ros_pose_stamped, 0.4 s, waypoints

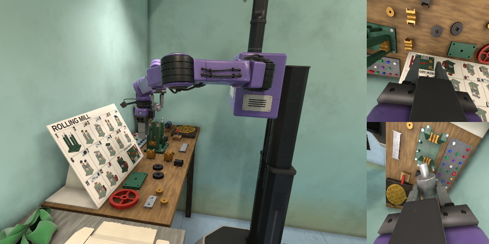R 529 -153 231, 0 0 -100, 88 48 0, 43. L 509 131 151, 0 0 -100, 1 100 0, 41. Base. Camera 214 1000 452, 13 -96 -25, -99 -15 4
right_pose: {position: {x: 0.5286, y: -0.1530, z: 0.2314}, orientation: {x: -0.512, y: -0.859, z: 0.001, w: 0.001}}
right_gripper: {position: 0.0425}
left_pose: {position: {x: 0.5094, y: 0.1310, z: 0.1514}, orientation: {x: -0.006, y: -1.000, z: 0.000, w: 0.000}}
left_gripper: {position: 0.0410}
base: {forward: 0.0000, left: 0.0000, turn_left: 0.000}

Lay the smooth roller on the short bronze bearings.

right_pose: {position: {x: 0.5140, y: -0.0780, z: 0.1889}, orientation: {x: -0.709, y: -0.705, z: 0.002, w: 0.001}}
right_gripper: {position: 0.0289}
left_pose: {position: {x: 0.5085, y: 0.1313, z: 0.1518}, orientation: {x: -0.005, y: -1.000, z: 0.001, w: 0.000}}
